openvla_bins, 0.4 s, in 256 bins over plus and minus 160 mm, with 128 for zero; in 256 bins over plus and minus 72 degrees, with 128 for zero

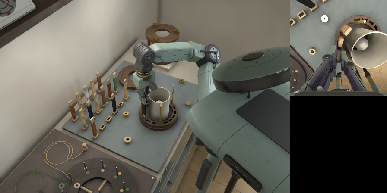R -4 7 1199, 0 70 72, 85 -38 37, 7. Base. Camera 1916, 0 -70 -72

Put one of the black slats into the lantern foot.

128 130 129 128 128 128 0 128 128 128
